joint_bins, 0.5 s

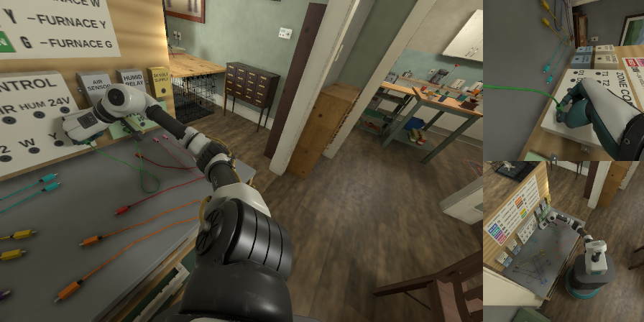R joints 38 63 76 -94 66 89, 582 -481 961, 60 -32 -73, 47 88 0, 1, tips 15 35 124, 16 58 125, 6 45 63, -10 43 56, -22 42 51. Torso joints 223. Base. Head -83 39. Camera 75 -90 1327, 0 -77 -64, -98 -12 15

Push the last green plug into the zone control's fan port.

131 121 121 122 126 123 0 127 124 130 128 132 130 128 128 127 128 128 128 128 128 128 128 128 128 128 128 128
